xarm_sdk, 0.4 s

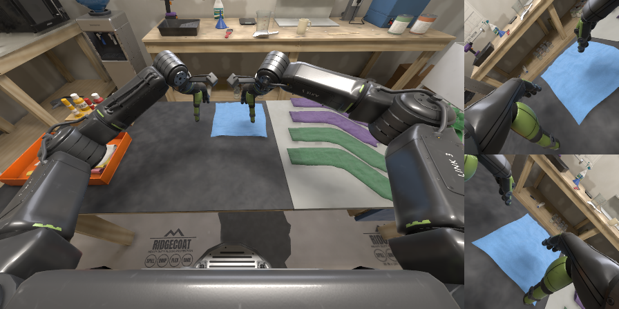R 608 -62 122, 1 1 -100, 97 23 1, 96, tips 15 -12 123, 21 106 124, 4 106 125, -12 107 121, -28 104 103. L 616 119 122, 1 -1 -100, -98 20 -1, 96, tips 15 12 123, 21 -106 124, 4 -106 125, -13 -107 122, -28 -105 102. Base. Head 0 52. Camera 99 0 495, 61 0 -79, 0 -100 0
right.set_servo_cartesian([608.2, -62.1, 122.5, 179.2, -0.6, 103.6])
right.set_gripper_position(850)
right.move_thumb(15.1, -12.4, 122.9)
right.move_index(21.2, 106.3, 124.0)
right.move_middle(3.7, 105.9, 125.1)
right.move_ring(-12.3, 106.8, 121.4)
right.move_little(-28.0, 103.9, 102.5)
left.set_servo_cartesian([615.9, 119.2, 121.6, -179.2, -0.3, -101.7])
left.set_gripper_position(850)
left.move_thumb(15.4, 12.0, 122.8)
left.move_index(21.4, -105.5, 124.3)
left.move_middle(3.7, -106.5, 125.1)
left.move_ring(-12.8, -106.9, 121.7)
left.move_little(-27.9, -104.6, 102.0)
base.move(0.0, 0.0, 0.0)
head.move(0.0, 52.1)

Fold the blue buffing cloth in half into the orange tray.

right.set_servo_cartesian([648.8, -94.5, 102.9, 179.2, -0.6, 102.8])
right.move_thumb(15.2, -11.9, 122.8)
right.move_index(21.1, 106.2, 124.1)
right.move_middle(3.7, 106.1, 125.1)
right.move_ring(-12.3, 107.0, 121.3)
right.move_little(-27.9, 104.3, 102.5)
left.set_servo_cartesian([656.0, 86.2, 102.4, -179.2, -0.3, -102.2])
left.move_thumb(15.4, 12.4, 123.6)
left.move_index(21.4, -105.3, 124.3)
left.move_middle(3.7, -106.7, 125.1)
left.move_ring(-12.7, -106.4, 121.8)
left.move_little(-28.0, -104.2, 102.3)
head.move(0.1, 52.1)
